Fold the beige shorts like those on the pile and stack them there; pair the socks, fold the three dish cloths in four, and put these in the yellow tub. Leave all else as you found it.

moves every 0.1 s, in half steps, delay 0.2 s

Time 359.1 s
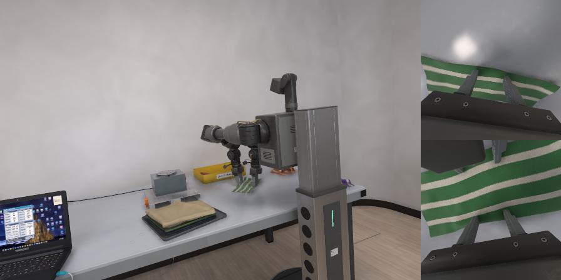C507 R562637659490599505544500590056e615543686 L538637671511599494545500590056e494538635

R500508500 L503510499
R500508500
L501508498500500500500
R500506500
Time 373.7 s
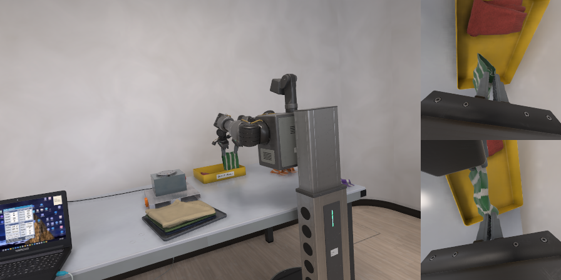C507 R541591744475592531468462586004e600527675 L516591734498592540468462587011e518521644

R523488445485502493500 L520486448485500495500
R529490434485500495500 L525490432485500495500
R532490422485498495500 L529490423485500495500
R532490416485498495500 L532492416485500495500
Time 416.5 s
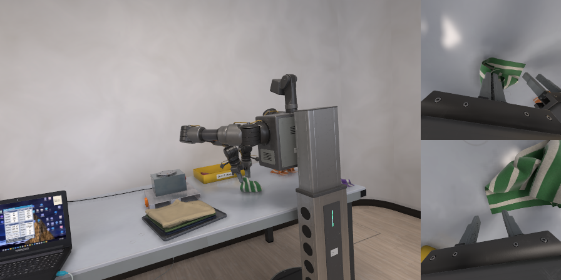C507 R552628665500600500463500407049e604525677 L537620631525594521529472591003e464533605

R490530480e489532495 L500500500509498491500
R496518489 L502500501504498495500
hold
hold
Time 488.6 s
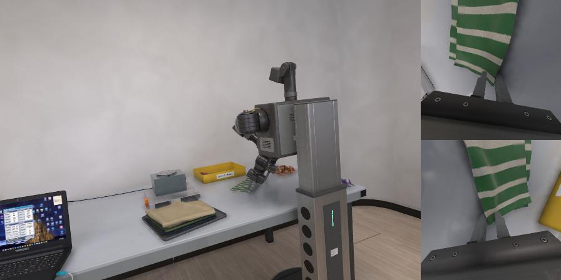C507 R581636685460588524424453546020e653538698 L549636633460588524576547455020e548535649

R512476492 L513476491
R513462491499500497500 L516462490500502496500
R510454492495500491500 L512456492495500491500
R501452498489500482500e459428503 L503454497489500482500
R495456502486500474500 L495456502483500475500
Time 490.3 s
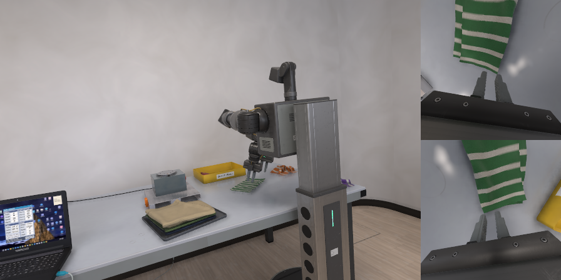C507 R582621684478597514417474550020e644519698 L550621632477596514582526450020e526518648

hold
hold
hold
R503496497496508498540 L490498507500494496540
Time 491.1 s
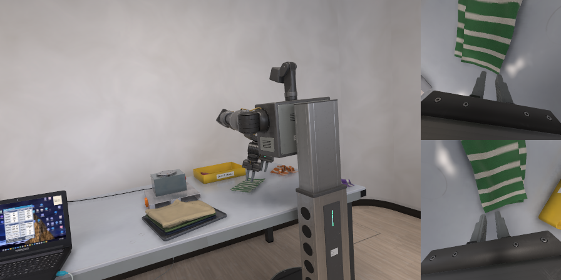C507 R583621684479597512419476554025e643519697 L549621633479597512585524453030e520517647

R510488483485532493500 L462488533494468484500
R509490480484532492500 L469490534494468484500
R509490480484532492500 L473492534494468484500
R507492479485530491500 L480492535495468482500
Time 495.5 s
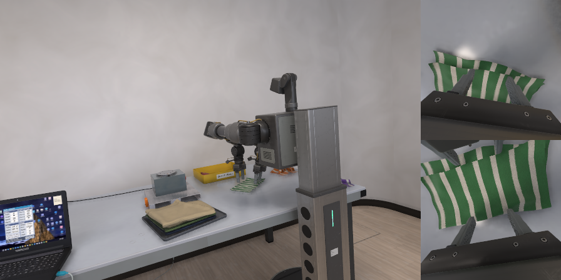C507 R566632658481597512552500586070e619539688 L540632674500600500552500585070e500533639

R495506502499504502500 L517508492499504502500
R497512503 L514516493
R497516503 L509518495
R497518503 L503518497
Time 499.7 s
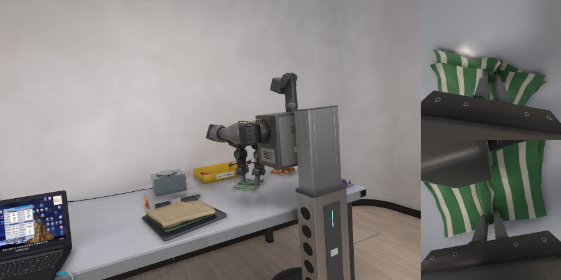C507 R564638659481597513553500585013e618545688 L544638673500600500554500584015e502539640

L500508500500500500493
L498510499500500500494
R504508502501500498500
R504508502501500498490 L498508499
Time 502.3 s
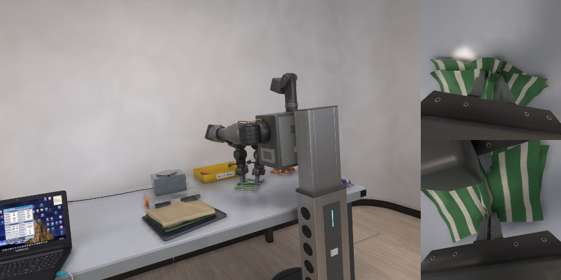C507 R564638659481597512553500585003e618545688 L543638671500600500554499584027e500539639

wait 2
L500504500497500501500
L500506500
hold
L500508500
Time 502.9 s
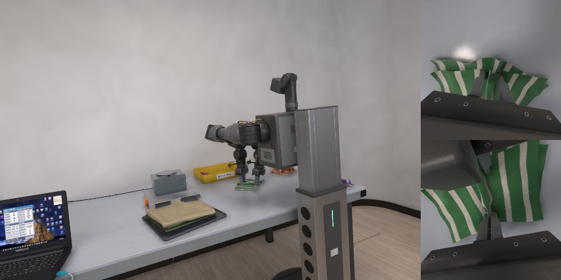C507 R564638659481597513553500585003e618545688 L543638671500600499553500585027e501539639

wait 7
L500508500500502500490
L500508500500502500490
L500508500498500499490
L500508500498500499492
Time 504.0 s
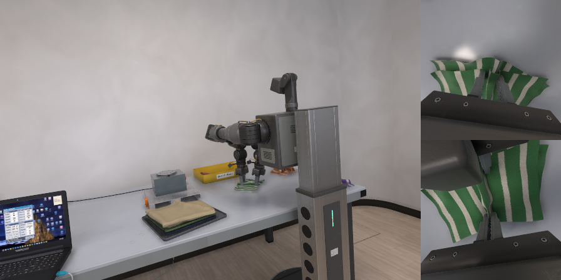C507 R564638659481597513553500585003e618545688 L543638671500600500554500584017e501539639

L500508500500500500492
L500508500500500500493
L498508499498500499493
L500508500498500499493
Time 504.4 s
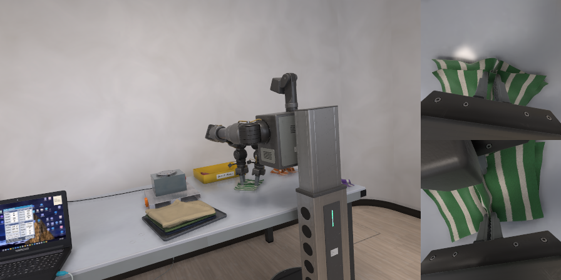C507 R564638659481597513553500585003e618545688 L543638671500600500554500584014e501539639

hold
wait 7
L499502502
hold
L499502502
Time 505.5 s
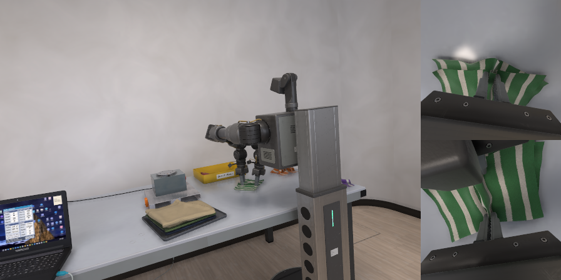C507 R564638659481597513553500585003e618545688 L543638671500600499554501584013e501539639

hold
hold
L500502500500500500533
hold
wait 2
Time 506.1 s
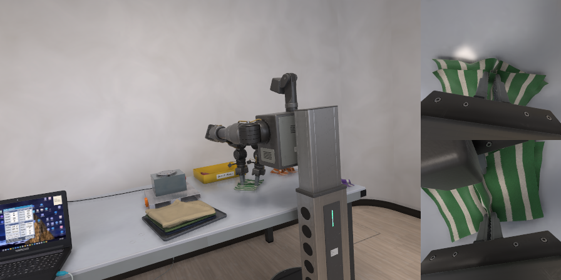C507 R564638659481597512553500585003e618545688 L543638671500600499554501584014e501539639

L499502502
hold
hold
hold
L499498502
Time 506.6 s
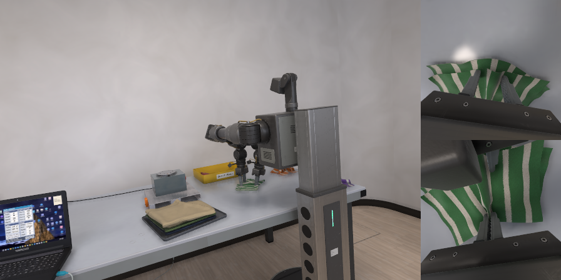C507 R564638659481597512553500585003e618545688 L543638671500600499554501584046e501539639

L501496503
L498494508502500501500
L495492511
L486492516
L481494518
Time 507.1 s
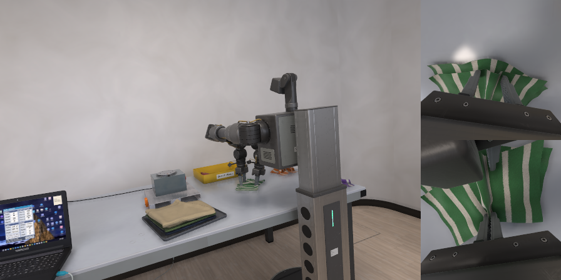C507 R564638659481597512553500585003e618545688 L543637672500600500554500584046e501538639

L480500519
L483502517
L487504514
L490504508
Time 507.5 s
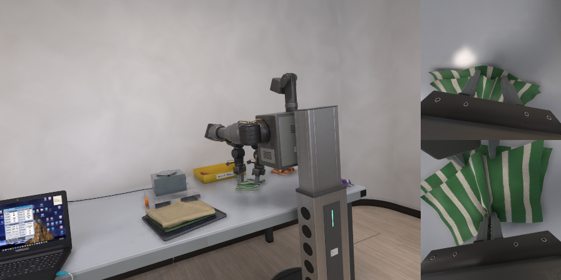C507 R564638659481597512553500585003e618545688 L539636675500600500554500584046e501537639

hold
L499502502
hold
hold
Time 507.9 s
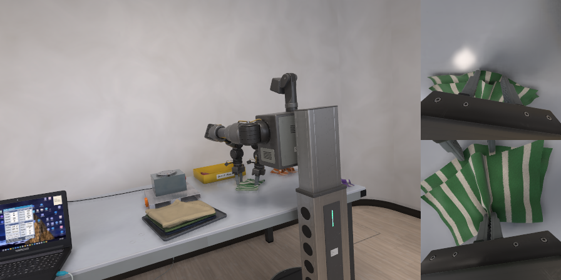C507 R564638659481597512553500585003e618545688 L537637676500600500554500584046e500538639

hold
L499502502
L500506500
L502510501
L502512501501500498500
L502510501
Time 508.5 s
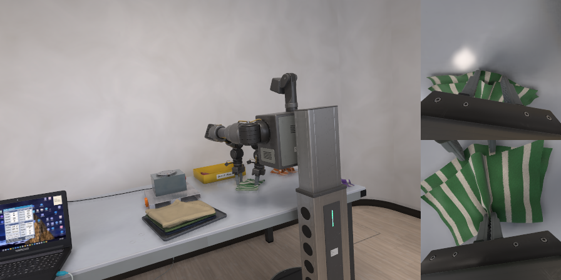C507 R564638659481597512553500585003e618545688 L538637677500600500554500584046e500538639

L500510500
hold
L500508500
hold
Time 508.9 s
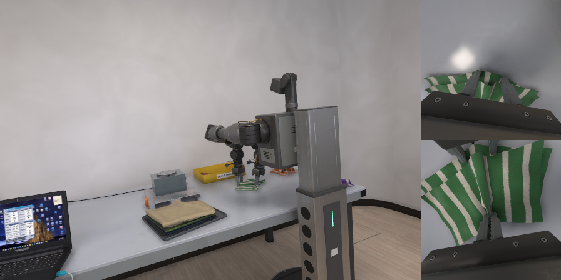C507 R564638659481597513553500585003e618545688 L538638677500600501554499584046e500539639

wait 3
L500506500
hold
hold
L500508500497498501490
L500508500497498501490
L500506500500500500490
L498508499500500500490
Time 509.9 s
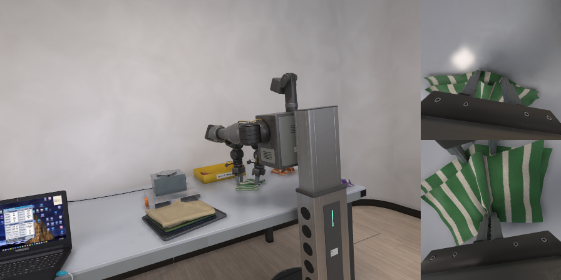C507 R564638659481597513553500585003e618545688 L538638677500600500553500585046e500539639

L496508498500500500490
L498508499497500501490
L498508499497500501490
L498508499499500502490
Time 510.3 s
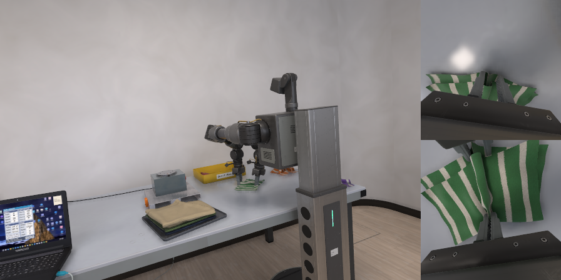C507 R564638659481597513553500585003e618545688 L538638677501600501553499585024e500539639

L497508497499500502492
L497508497499500502493
L498506499
L500506500498500499495
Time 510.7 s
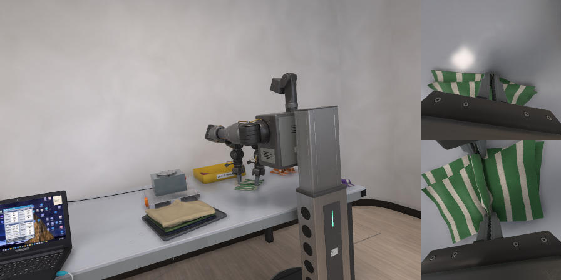C507 R564638659481597513553500585003e618545688 L538638677500600500553500585005e500539639

L500508500
L500508500500500500500
hold
hold
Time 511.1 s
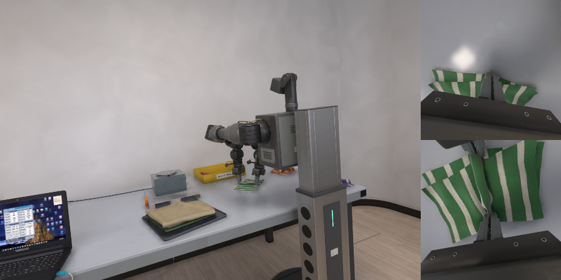C507 R564638659481597513553500585003e618545688 L538638677500600500553500585003e500539639

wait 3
L500506500
hold
L500508500
hold
hold
R502496501 L500496500
R502482501 L500482500498502499500
R502464501498502499500 L499462502
R501450498 L500448500500502500500
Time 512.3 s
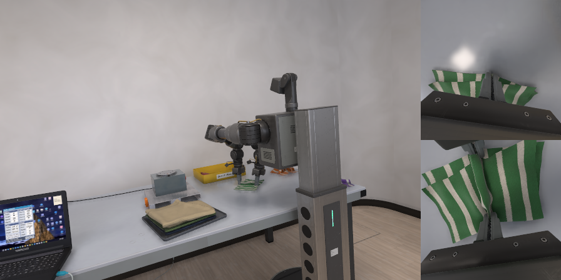C507 R564638659481597513553500585003e618545688 L538638677500600500553500585003e500539639

R501444498500502500500 L498440499500502500500
R501442498500502500500 L498440499500502500500
R502442501 L499440502
R499440502e503444499 L500442500
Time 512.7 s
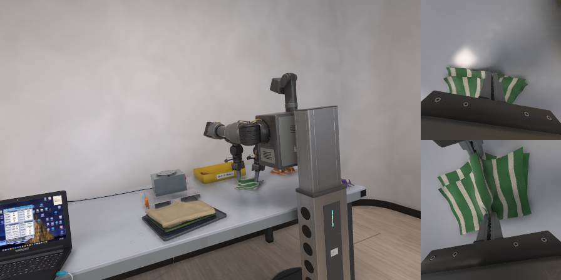C507 R564629659481597512554500584003e619538688 L538629677500600500555500584003e499533638

R500442500e497432492 L500442500
R500444500e500428491 L498444499
R500452504501492498500e505442494 L498450504500492500500e502454492
R499456513501484498500e513456500 L495456506501484498500e504450491
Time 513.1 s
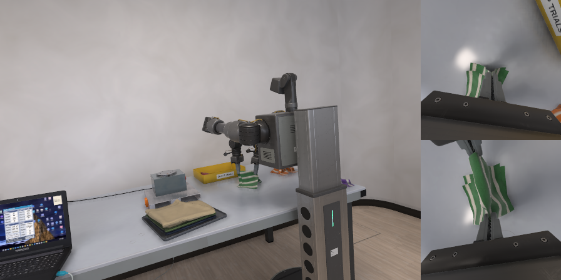C507 R564617660481597512555500584003e619527688 L538617677500600500555500584003e498524637

R499460526503478499500 L491460514503478499500e502460492
R499462539503476499500 L488462516503478499500e495474491
R497466549503476497500 L484466521503476499500e493480490
R494466555503476497500 L480468524503476497500
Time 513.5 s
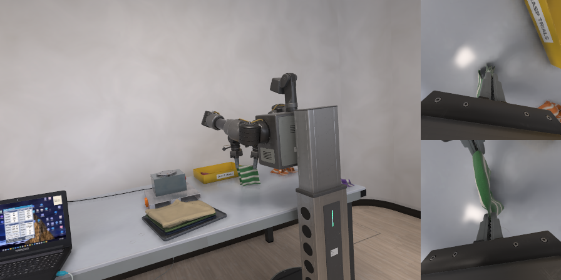C507 R564607662481597512547499588003e622517688 L536608678501600501547499588003e498516635

R494470555504476500500 L482470525505476498500
R494472555504476500500 L484472526504476500500
R493476552504476500500 L487476523504476500500
R493478548504476500500 L487478523503476499500
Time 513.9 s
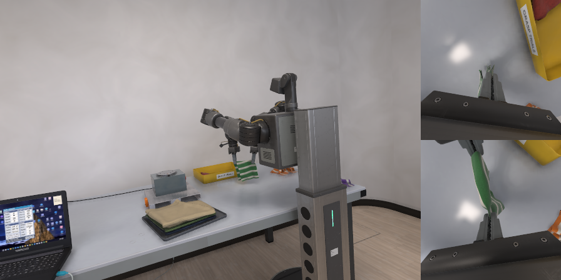C507 R563601672480597510532496595003e628512690 L533601683502600504532496595003e497512633

R493480548504476500500 L485480522504476500500e507484499
R492482549504478500500 L487482523504476500500e513476500
R492482551504476500500 L489482524504476500500
R491484549504476500500 L489484524504476500500
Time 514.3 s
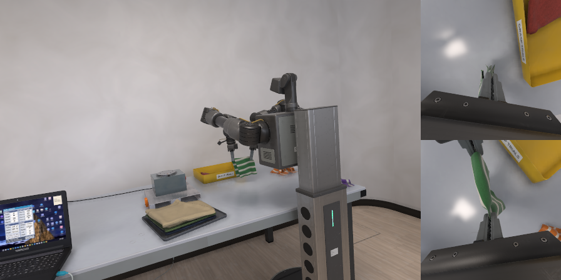C507 R562596682479597510515493599003e633510690 L530596687501600506516494599003e498510633

R490486550504476500500 L489486524504476500500
R489488552504476500500 L489486524504476500500
R489488552504476500500 L490488526504476500500
R487486551506476501500 L492488527504476502500
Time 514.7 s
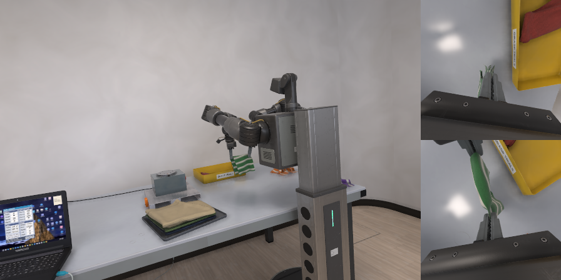C507 R560593692477597509499491600003e634509691 L528593692500600510499490600003e499508633

R486488553506478501500 L491490529505476503500
R485490555506478501500 L491488529505476503500
R485490555505476503500 L491490529506478501500
R485492552507476503500 L491492529506478501500
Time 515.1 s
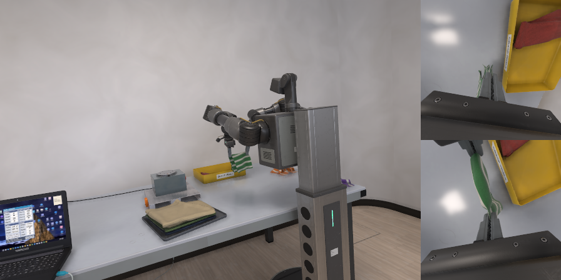C507 R558590703476597508482487598003e633508690 L526591697498599512483488598003e502508635

R489494543505482503500 L494494523506482501500
R492496532504488500500 L496496518504486502500
R495496515
hold
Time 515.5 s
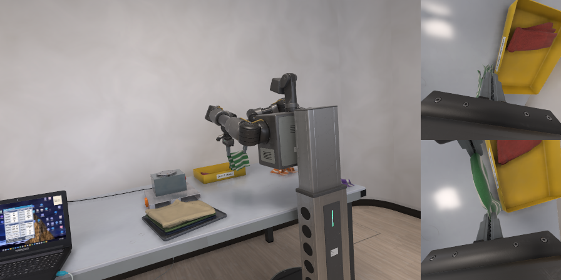C507 R555589714473596508468484593003e631509689 L524589703495599516468484593003e505509637

hold
hold
hold
R500500500500498500500
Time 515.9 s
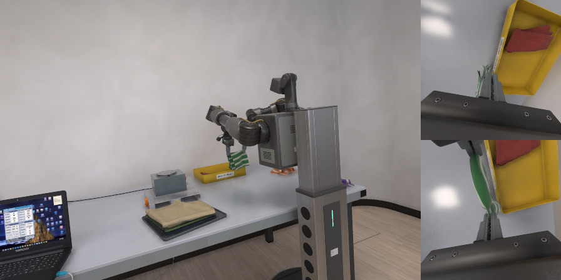C507 R554589715474596508466483592003e630509689 L524589704494599516466483592003e506509637

hold
hold
hold
hold
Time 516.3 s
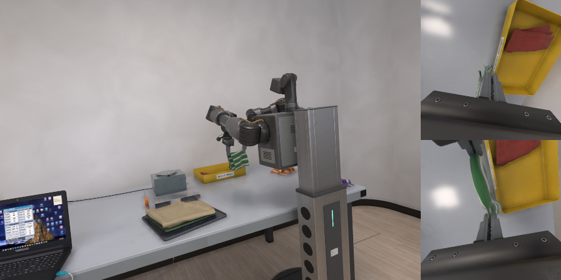C507 R554589716473596508465483592003e630509689 L524589704494599516466483592003e506509637

hold
hold
hold
hold
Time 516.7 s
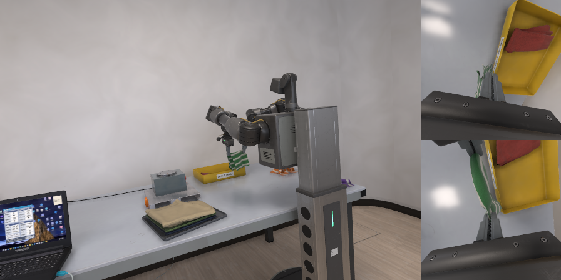C507 R554589715474596508465483592003e630509689 L524589704494599516466483592003e506509637

hold
hold
R501500503 L501498503
R496496514504500502500 L496494514504498502500
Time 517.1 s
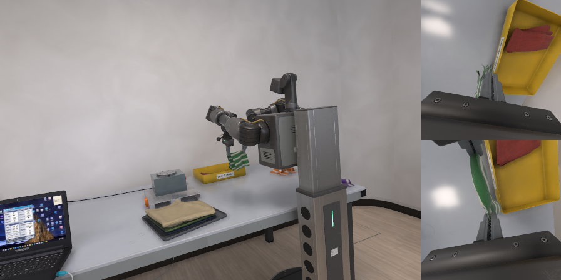C507 R554589715474596508465483592003e630509689 L524589704494599516466483592003e506509637

R490492526507500503500 L490492526507498503500
R485490542511500505500 L485488542512500503500
R480490552515500507500 L482488553515500505500
R478492556517500506500 L478490558517500506500
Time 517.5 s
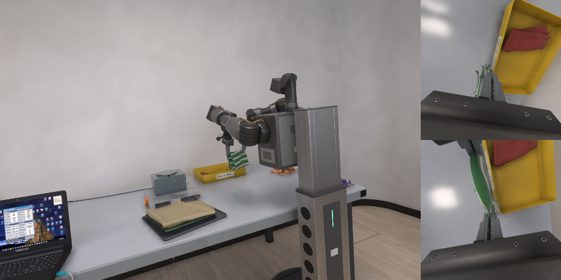C507 R553588718472596510465481592003e629509689 L523588707493598518465481592003e507509638

R478492556517500506500 L478492558518500508500
R478494556519498507500 L478494556519498507500
R478498556520498509500 L481498555521498507500
R478502556523500508500 L481502555521500507500
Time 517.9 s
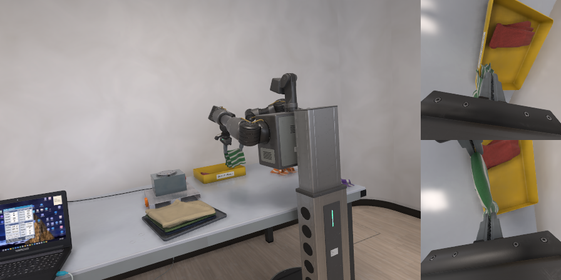C507 R548586730468593521466469589003e625511687 L518586719489595530467468589003e511511640

R481506555523502508500 L481506555523500508500e504514506
R479512554523500508500 L479512554524500509500
R480518552524500509500 L479516554524500509500
R478520552524500509500 L479520554524500509500
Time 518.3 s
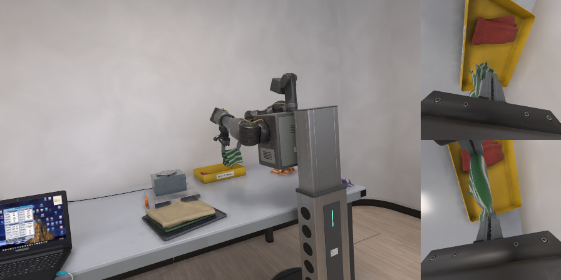C507 R545586740464588532468456584003e623514687 L515586729485590541468456584003e512513641

R481524551524500509500e490532502 L480522552524500509500
R481524551524500511500e490534502 L482524549524500509500
R482526549524500511500 L483526547524500509500
R483526547522500510500 L483528547523500508500
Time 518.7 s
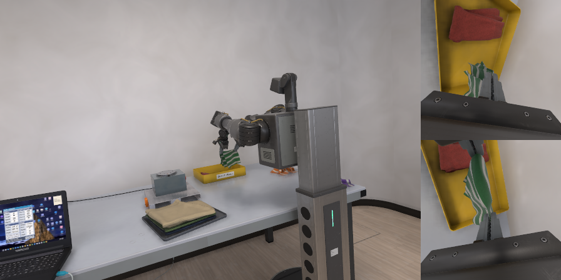C507 R541590751459579545471442576003e621520688 L510590740479581555471442576003e513520643

R482532544521500507500e487564499 L485532546521500507500
R482538543519500507500e478570494 L485538546519500507500
R485544542517500506500 L484542543517500506500
R488544536517500506500 L486546535517500506500
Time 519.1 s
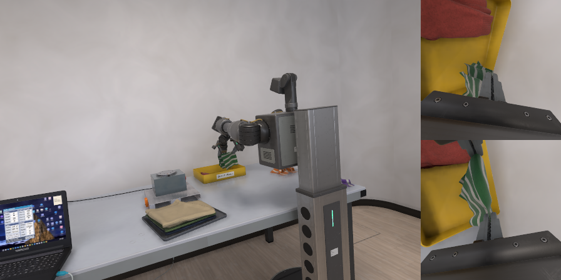C507 R537596760454569556475429566003e618530688 L507596749475571566475429566003e514529645

R490544522515500507500 L493544521515500507500
R500544496507500503500 L503544495507500503500
R511542472498500499500 L513542473498500499500
R517540459488500497500 L515540458489500495500
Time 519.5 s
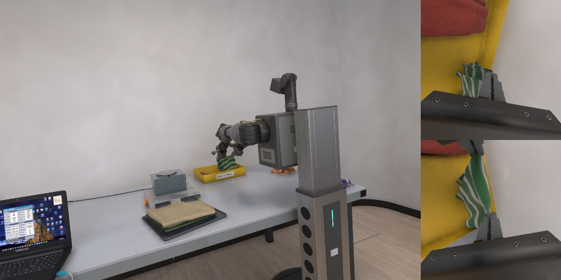C507 R534605768452561563478422558003e614544685 L504605756472562573478422558003e519541646

R518540456483500494500 L517542455483500494500
R517542455479500493500 L517542455479500493500
R517544455479500493500 L517546455477500492500
R516546457477500492500 L516546457477500492500
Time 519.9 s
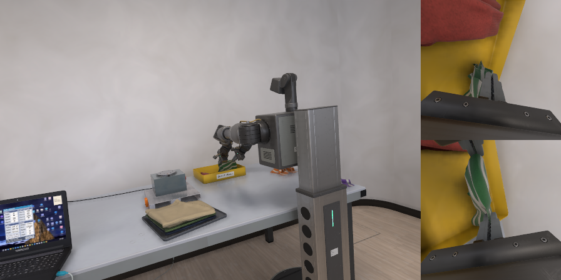C507 R537613761453565560476425562003e618544687 L507613750473566570476425562003e515542645

R515544458477500492500 L518546457479500493500
R514544460478500490500 L517544459477500492500
R513544462478500490500 L514544465477500492500
R512544466477500492500 L513542468478500490500
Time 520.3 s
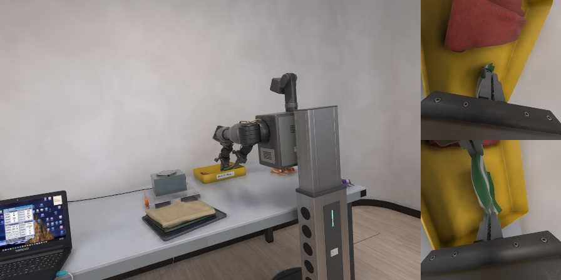C507 R540622752457576549473437573003e619545688 L510622741477577559472437572003e514543644

R512542470477500492500 L512542470478500490500
R510534478481500493500 L506534477481500493500
R507524485487500494500 L505522485486500496500
R505510494493500497500 L502510492492500498500
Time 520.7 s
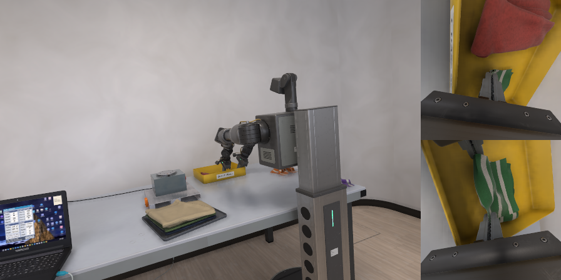C507 R542631746461585537469450581003e616549686 L513631734483587547469450581003e517547645

hold
hold
L500500500
hold
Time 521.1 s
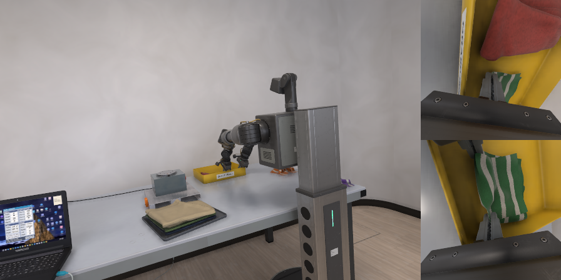C507 R543634744464588532468456584003e614551684 L514634732485590541468456584003e521549646

R498500499500500500517 L500500500500500500518
hold
R501502498
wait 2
R500498500
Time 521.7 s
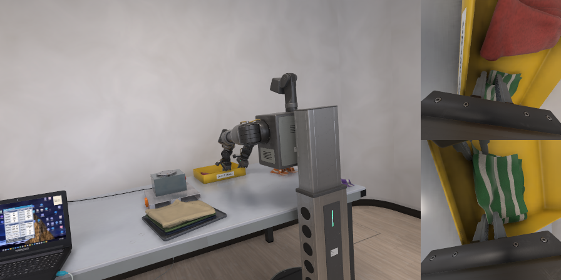C507 R543634743464588532468456584019e613551684 L513634732484590541468456584021e521549646

hold
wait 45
R502488496 L503490495
R504474491 L503476488
R508458484500502500500 L506460483
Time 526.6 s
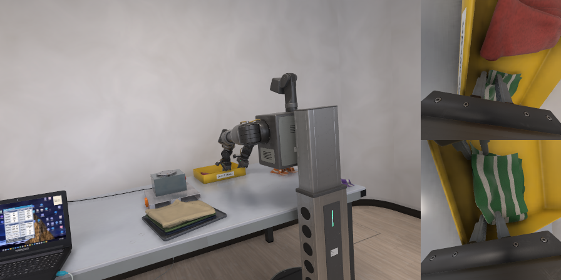C507 R543634743464588532468456584020e614551684 L513634732484590541468456584021e522549646

R508452477 L508450477
R508446477496500498500 L509446476496502498500
R507444479493500497500 L508444477493500497500
R507444481488500497500 L507446481489500495500
